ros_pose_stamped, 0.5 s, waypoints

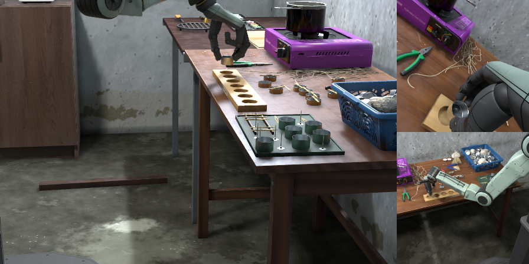R 617 340 74, 0 -1 -100, 100 -6 0, 32, tips 21 29 149, 31 81 150, 8 80 150, -13 49 74. Camera 128 -1586 480, 19 93 -31, 98 -20 1
pose: {position: {x: 0.6172, y: 0.3401, z: 0.0738}, orientation: {x: 0.729, y: 0.684, z: -0.001, w: 0.003}}
gripper: {position: 0.0319}
thumb: {thumb_x: 0.0206, thumb_y: 0.0293, thumb_z: 0.1488}
index: {index_x: 0.0310, index_y: 0.0806, index_z: 0.1503}
middle: {middle_x: 0.0078, middle_y: 0.0801, middle_z: 0.1498}
ring: {ring_x: -0.0135, ring_y: 0.0495, ring_z: 0.0737}

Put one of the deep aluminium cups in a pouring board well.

pose: {position: {x: 0.6170, y: 0.3473, z: 0.0525}, orientation: {x: 0.729, y: 0.685, z: 0.001, w: 0.001}}
gripper: {position: 0.0171}
thumb: {thumb_x: 0.0196, thumb_y: 0.0343, thumb_z: 0.1478}
index: {index_x: 0.0307, index_y: 0.0778, index_z: 0.1494}
middle: {middle_x: 0.0078, middle_y: 0.0777, middle_z: 0.1491}
ring: {ring_x: -0.0135, ring_y: 0.0495, ring_z: 0.0736}
